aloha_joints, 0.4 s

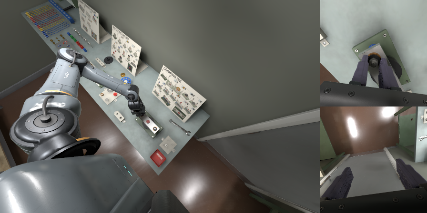R joints 4 136 -4 108 -73 44 112, 355 -504 611, 0 0 -100, 0 100 0, 94. L joints 57 67 -107 116 -50 -31 0, 269 325 123, 0 0 -100, 77 -64 0, 25. Torso joints 683. Base. Head 45 69. Camera 200 40 930, 26 26 -93, 71 -71 0
[0.998, 1.163, -1.867, 2.028, -0.872, -0.541, 0.005, 0.27, 0.071, 2.382, -0.066, 1.891, -1.282, 0.768, 1.950, 1.00, 0.683, 0.000, 0.000, 0.000, 0.784, 1.200]

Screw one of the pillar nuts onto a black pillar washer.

[0.927, 1.170, -1.776, 2.025, -0.904, -0.549, 0.911, 0.27, 0.071, 2.383, -0.066, 1.890, -1.283, 0.769, 1.950, 1.00, 0.683, 0.000, 0.000, 0.000, 0.781, 1.200]
